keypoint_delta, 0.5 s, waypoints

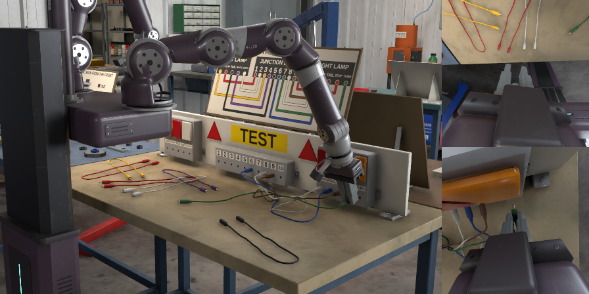R 355 470 1507, 30 91 28, 68 0 -73, 11. L -267 264 1817, -16 98 -9, 48 0 -88, 21. Base. Camera 530, 0 21 98, 100 0 0

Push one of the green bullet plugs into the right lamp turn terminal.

R509498510508500491493500507 L500500500500500500500500500 B500500500
